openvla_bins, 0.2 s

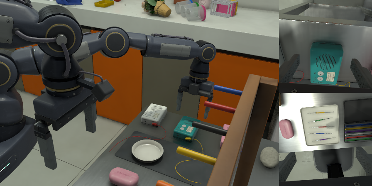R -131 97 537, -2 87 49, -46 43 -78, 110. L 194 67 1013, -11 94 32, 89 24 -39, 94. Camera 1373, 1 -87 -49

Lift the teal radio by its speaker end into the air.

128 128 128 128 128 128 255 127 127 128 128 128 128 218
